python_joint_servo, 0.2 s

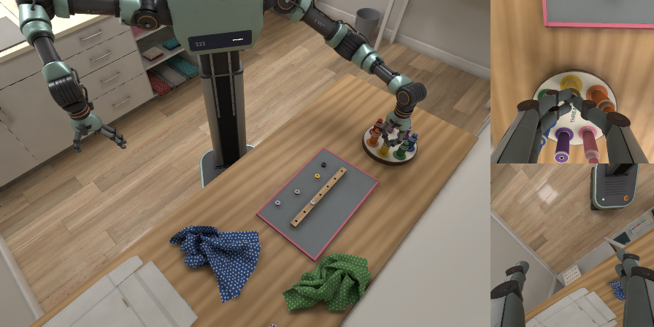R joints -19 111 112 -78 65 112, 415 -456 271, 0 0 -100, 0 100 0, 126, tips 0 -75 146, 12 74 147, -12 74 147. L joints 13 53 68 52 -89 19, 438 611 101, 0 0 -100, -81 -59 0, 0, tips 0 9 144, 12 -9 146, -12 -8 146. Torso joints 808. Base. Camera 1172 -56 1056, -60 7 -80, 16 99 -3
right.servo_j([-0.330, 1.931, 1.947, -1.357, 1.133, 1.959])
right.gripper.move(0.126)
right.move_thumb(0.000, -0.075, 0.146)
right.move_index(0.012, 0.074, 0.147)
right.move_middle(-0.012, 0.074, 0.147)
left.servo_j([0.221, 0.933, 1.194, 0.901, -1.554, 0.326])
left.gripper.move(0.000)
left.move_thumb(0.000, 0.009, 0.144)
left.move_index(0.012, -0.009, 0.146)
left.move_middle(-0.012, -0.008, 0.146)
torso.move(0.808)
base.move(0.000, 0.000, 0.000)

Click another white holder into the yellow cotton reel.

right.servo_j([-0.343, 1.954, 1.945, -1.339, 1.114, 1.957])
left.servo_j([0.236, 0.908, 1.157, 0.876, -1.544, 0.303])
left.gripper.move(0.006)
left.move_thumb(0.000, 0.012, 0.146)
left.move_index(0.012, -0.010, 0.147)
left.move_middle(-0.012, -0.010, 0.147)
